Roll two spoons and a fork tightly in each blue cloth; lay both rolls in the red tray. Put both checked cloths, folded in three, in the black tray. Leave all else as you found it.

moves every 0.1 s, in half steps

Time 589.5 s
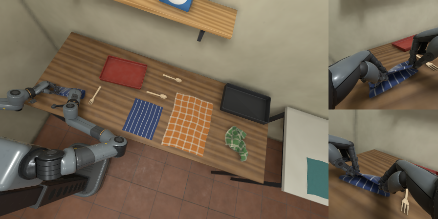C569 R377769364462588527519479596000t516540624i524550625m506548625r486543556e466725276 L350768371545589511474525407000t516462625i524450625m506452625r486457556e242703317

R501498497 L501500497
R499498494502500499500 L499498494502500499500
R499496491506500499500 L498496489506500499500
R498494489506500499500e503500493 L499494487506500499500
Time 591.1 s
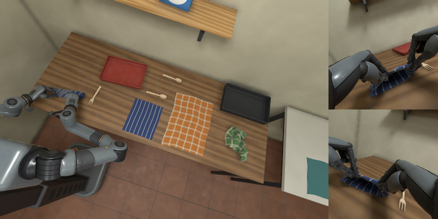C569 R376765358465585538518466592000t516540624i524550625m506548625r486543556e466727270 L349765364547585523475538411000t516462625i524450625m506452625r486457556e239705311

R500500500
L500500500
hold
L499500498
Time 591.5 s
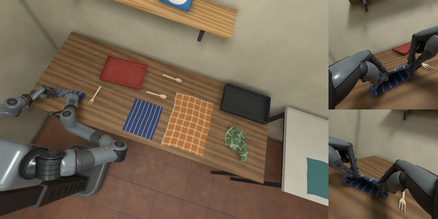C569 R376765358465585539518466592000t516540624i524550625m506548625r486543556e466728270 L349765364547585522475537411000t516462625i524450625m506452625r486457556e239705311

R501504497502500499500 L500504496503500501500e501500502
R499510494504500500500 L499508494504500500500
R498516489508500497500 L499514491507500500500
R499518487510500496500 L498520489509500499500
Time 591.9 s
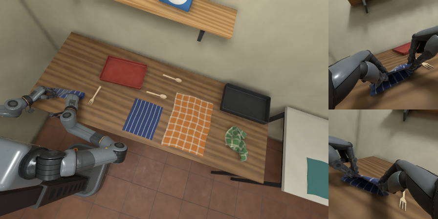C569 R376767357465584541518463591000t516540624i524550625m506548625r486543556e465729268 L349767363547584525475540412000t516462625i524450625m506452625r486457556e239706310

R499520487510502496500 L499520487511498498500
R497520488510502496500 L498520489512498500500
R497520488510500496500 L499520491512500500500
R498522489510500496500e495508489 L499522491512500500500
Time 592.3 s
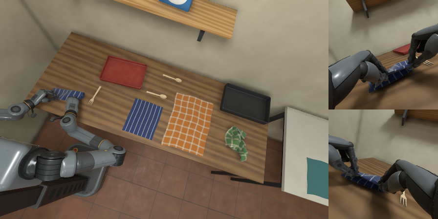C569 R376771354468582547517456588000t516540624i524550625m506548625r486543556e464732264 L349771361548582532476548416000t516462625i524450625m506452625r486457556e239711307

R499522491511500498500e494510490 L499522491511498498500
R500522493512500497500e493512488 L499522494509498499500
R500524493511502495500e491514489 L500522496510500501500
R499524494511502495500 L500522496512500500500
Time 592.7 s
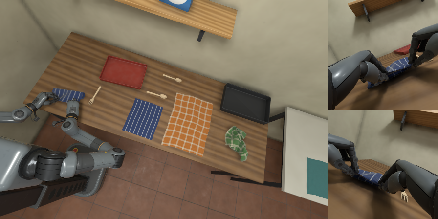C569 R376776353471579554516448584000t516540624i524550625m506548625r486543556e462735262 L349776359548579539476554419000t516462625i524450625m506452625r486457556e241716305

R499520498510500496500 L501520497510498501500
R499516498506500499500 L500516500507498500500
R500512500503502498500 L501512502506500501500
R500508500503502498500 L500508500503500501500
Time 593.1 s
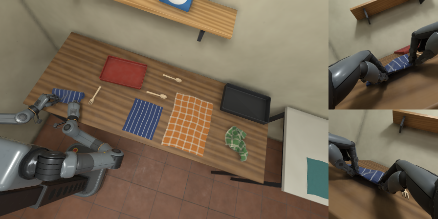C569 R376779352473576558516444581000t516540624i524550625m506548625r486543556e460737261 L349780359547576544477559423000t516462625i524450625m506452625r486457556e242720305

R501504502 L500502500
hold
hold
hold
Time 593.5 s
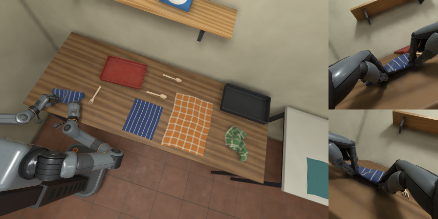C569 R376780353473576559516443580000t516540624i524550625m506548625r486543556e460737261 L349780359547576545477559423000t516462625i524450625m506452625r486457556e242720304

R501498502496500500500t503516494i499493497m500494496r500500501 L498498501497498502500t502481493i499507497m500506496r500500501
R501496502491500501500t502505497i500503500m500503498r500499505 L497496502493498504500t501492496i500499499m500497498r500501505
Rt501494499i501510500m500513500r500497507 L498498501t501504498i501492500m500487500
Rt501490500i501512500m500514500r500499506 Lt501507498i501487501m500485500r500503507
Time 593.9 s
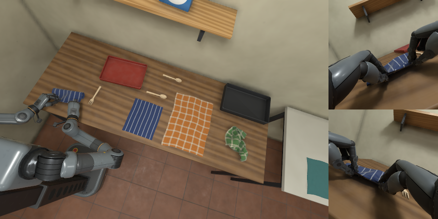C569 R376779353473578556516446583000t516541624i524552625m506550624r487542559e460737261 L349779360545578543477557421000t516463625i524451625m506451624r487458559e242719305

Rt500488500i501511499m500513500r500500506 L500500500t501508499i501485500m500487501r500501507
R500500500498500501500t500493500i501506500m500506500r500500504 L498500501498500501500t500506500i501491499m500494500
R502498499489500502500t500498500i500502500m500502500 L495498503492498505500i500497499m500499500
R502496496482500502500m500499500 L490496504486496508500
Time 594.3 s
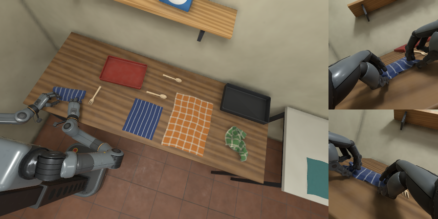C569 R376779353473580554517449584018t517530623i525564625m506564624r487540567e461736261 L348780360544580541476554419017t517470623i525436624m506436624r487460567e242719305

R502498496478502499500 L488496503482498509500
R501500494477504498500 L485500502480498510500t500499500
R500500493477504498500e504490518 L483502503481498512500e493470516
R501500490477502498500 L483502503480498510500
